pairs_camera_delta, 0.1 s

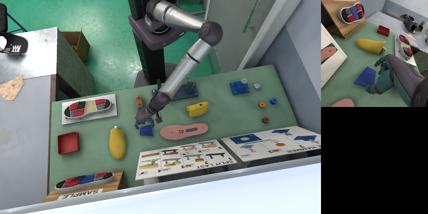R -85 109 1146, 8 62 78, -99 11 1, 45, tips 15 6 125, 15 88 126, 7 44 74, -10 40 66, -21 39 60. Base. Camera 1999, -6 -35 -93

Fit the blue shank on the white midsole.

position x=+0 y=+11 z=+11 grip=+14 thumb thumb_x=+0 thumb_y=-10 thumb_z=+0 index index_x=+0 index_y=+9 index_z=+0 middle middle_x=+0 middle_y=+0 middle_z=+0 ring ring_x=+0 ring_y=+0 ring_z=-1 little little_x=+0 little_y=+0 little_z=+0
